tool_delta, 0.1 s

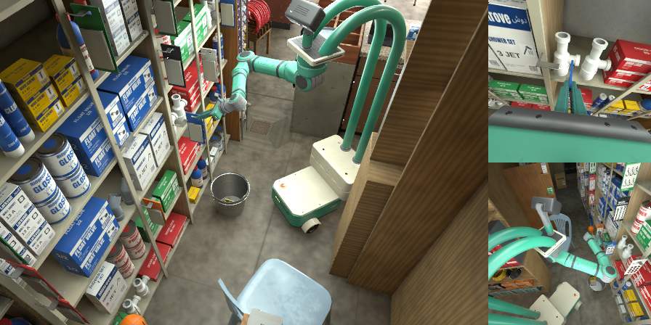R -251 1293 1484, -78 57 24, 30 0 96, 5. Camera 2296, 0 75 66, 100 0 0

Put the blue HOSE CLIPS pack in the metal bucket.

R461512469499498500496
